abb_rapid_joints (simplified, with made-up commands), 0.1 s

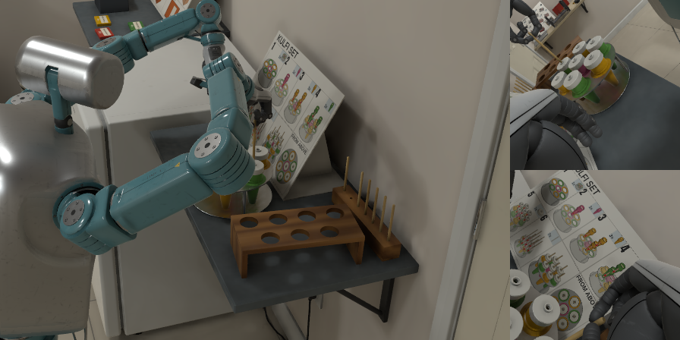R joints 150 35 -101 104 93 -67 53, 577 -87 215, 9 3 -100, 94 34 10, 0, tips 18 35 106, 19 53 107, 6 44 69. L joints 118 33 -74 47 119 -104 -75, 629 246 133, 0 0 -100, 18 98 0, 54, tips 15 -12 124, 22 -81 125, 4 -81 125. Torso joints 113. Base. Camera -169 -1404 1055, 42 74 -53, 88 -48 3
T_ROB_R: MoveAbsJ [150.5,34.7,-100.8,104.0,92.6,-67.4,53.1], v10, fine, tool0;
T_ROB_R: g_MoveTo 0.0;
T_ROB_R: Set_thumb [17.7,35.4,105.7];
T_ROB_R: Set_index [19.0,53.2,107.5];
T_ROB_R: Set_middle [6.5,43.9,69.4];
T_ROB_L: MoveAbsJ [117.9,33.0,-73.8,47.3,119.3,-104.0,-74.6], v10, fine, tool0;
T_ROB_L: g_MoveTo 54.3;
T_ROB_L: Set_thumb [14.8,-11.9,124.3];
T_ROB_L: Set_index [21.6,-81.1,125.3];
T_ROB_L: Set_middle [3.5,-81.4,125.4];
Set_torso [112.9];
Set_base [0.0,0.0,0.0];

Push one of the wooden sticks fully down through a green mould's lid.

T_ROB_R: MoveAbsJ [148.4,35.6,-102.0,107.6,88.7,-65.5,56.4], v150, fine, tool0;
T_ROB_R: Set_thumb [17.8,36.5,105.2];
T_ROB_R: Set_index [18.8,52.6,107.2];
T_ROB_R: Set_middle [6.3,43.8,69.8];
T_ROB_L: g_MoveTo 54.5;
T_ROB_L: Set_thumb [14.8,-11.4,124.3];
T_ROB_L: Set_index [21.6,-81.3,125.3];
T_ROB_L: Set_middle [3.6,-81.6,125.5];
Set_base [0.1,0.0,0.0];
